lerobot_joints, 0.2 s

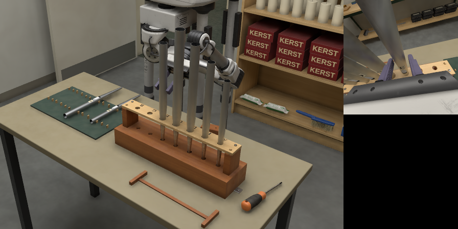R joints -108 76 50 119 89 74 -6, 611 340 279, 85 -1 -52, -1 -100 0, 40. Torso joints 519. Base. Camera 1604 1139 933, -68 -52 -51, -62 79 1
{"j1.pos": -108.5, "j2.pos": 75.7, "j3.pos": 49.7, "j4.pos": 119.0, "j5.pos": 89.4, "j6.pos": 73.6, "j7.pos": -5.7, "grip.pos": 36, "t1.pos": 519.2, "forward.pos": 0.0, "left.pos": 0.0, "turn_left.pos": 0.0}

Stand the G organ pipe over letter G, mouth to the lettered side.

{"j1.pos": -108.5, "j2.pos": 75.7, "j3.pos": 49.7, "j4.pos": 119.0, "j5.pos": 89.4, "j6.pos": 73.6, "j7.pos": -5.7, "grip.pos": 36, "t1.pos": 519.2, "forward.pos": 0.0, "left.pos": 0.2, "turn_left.pos": 0.0}
